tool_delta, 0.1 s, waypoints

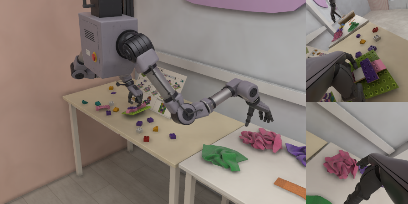R 518 714 1362, 0 100 0, 86 0 51, 96, tips 15 -12 123, 26 105 124, 5 106 125, -16 106 122, -40 102 103. L -112 866 1868, -1 100 -4, -81 1 59, 25, tips 15 -18 109, 23 -74 109, 5 -43 74, -11 -40 66, -27 -38 59. Base. Camera 910, 0 41 91, 100 -1 0

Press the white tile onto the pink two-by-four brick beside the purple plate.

R500499500 L490499494500500500501t500500500i500500500m500500499r500500500l500500499 B501500500
